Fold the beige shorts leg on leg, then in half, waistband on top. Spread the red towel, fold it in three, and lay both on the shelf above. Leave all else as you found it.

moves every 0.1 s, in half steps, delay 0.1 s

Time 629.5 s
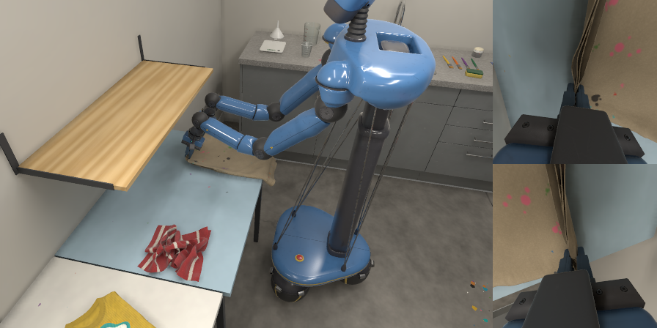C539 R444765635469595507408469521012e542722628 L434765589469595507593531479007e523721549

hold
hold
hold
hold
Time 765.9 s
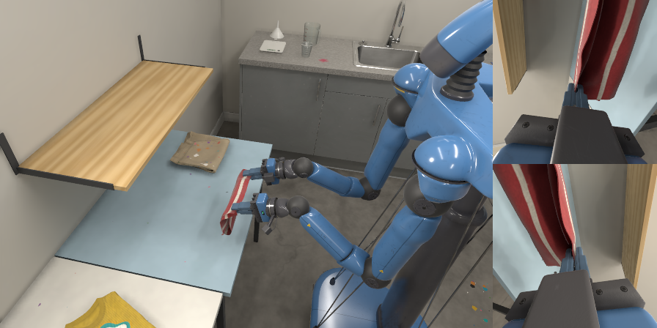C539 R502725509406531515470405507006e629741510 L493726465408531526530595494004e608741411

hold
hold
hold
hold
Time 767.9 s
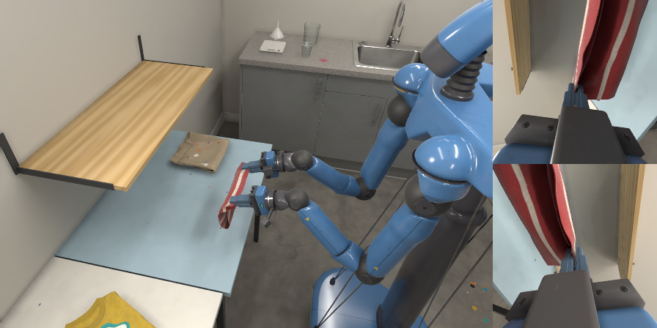C539 R500715510406531516470405507006e624740509 L491715465408530526530595494004e603740413

R486410503 L486410503
R486410503 L486410503
R489410503 L487410502
R489410503 L489410503
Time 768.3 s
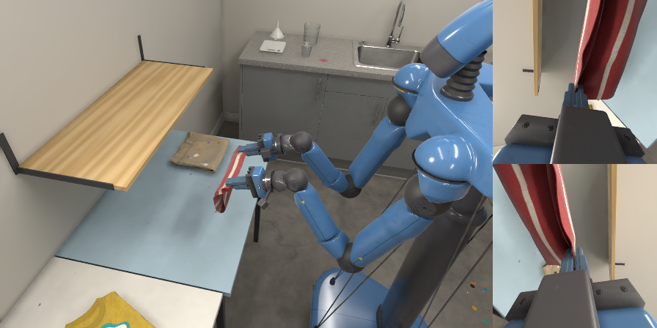C539 R497695510406531515470405507006e608736507 L488695466408531526530595494004e590736421

R489410503 L489410503
R490410502 L490410502
R490410502 L490410502
R490410502 L490410502
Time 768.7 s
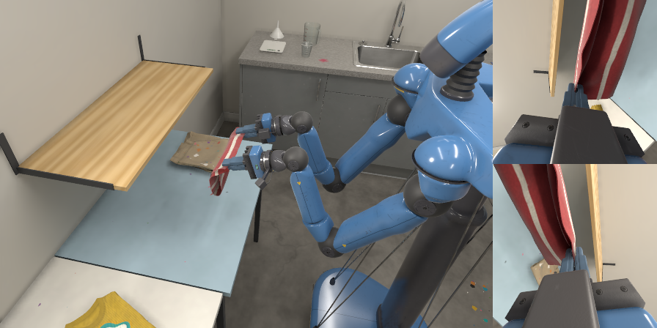C539 R495675511406531515470405507006e591727506 L485675466408531526530595494004e575728430

R490410502 L490410502
R492410503 L490410502
R493410502 L493410502
R493408502 L493408502
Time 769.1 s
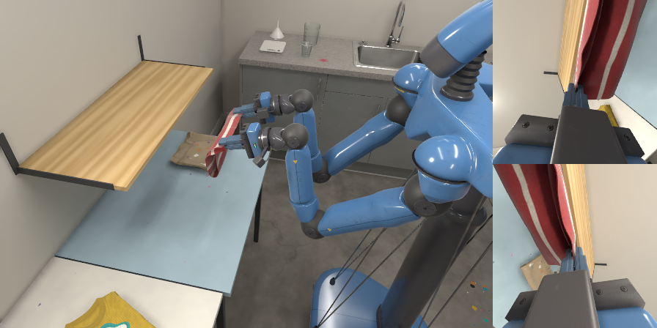C539 R493655512406531515470405507006e575714505 L483655467408531526530595494004e560715438

R494412500 L493412502
R496430502 L496428502
R497450500 L497450500
R500472500 L500474500
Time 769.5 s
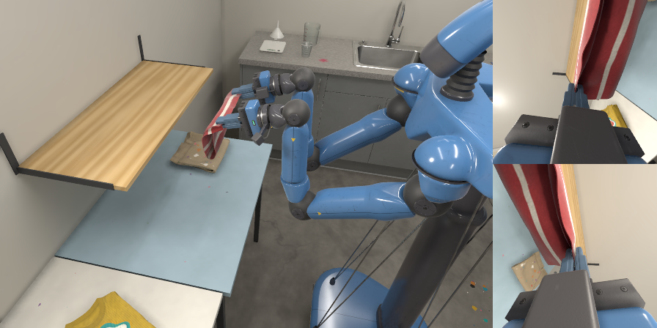C539 R491638512406531516470405507006e562699504 L481638467408531526530595494004e549699444

hold
R500500500
hold
L500498500
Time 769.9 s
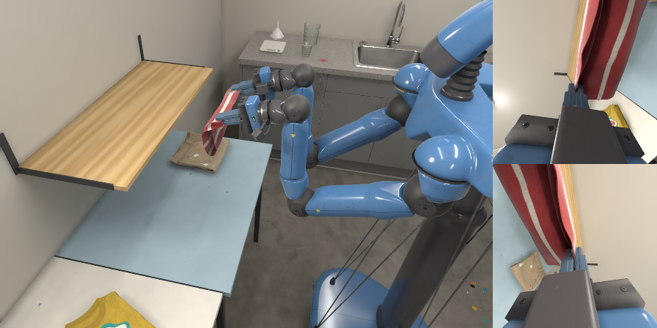C539 R491635512406531515470405507006e560696504 L482636467408531526530595494004e548696445

hold
hold
B503500500
B507500500
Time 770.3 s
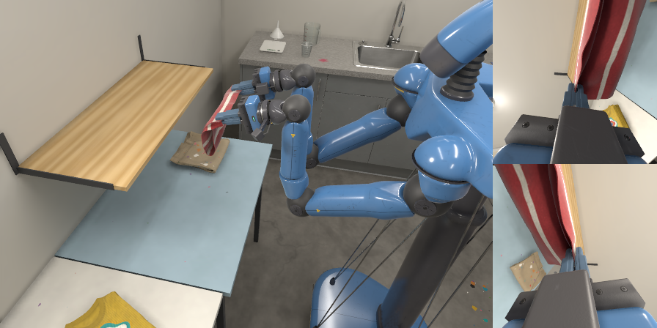C539 R491635512406531515470405507006e561696504 L481636467408531526530595494004e548696445

B513500500
B518500500
B522500500
B525500500
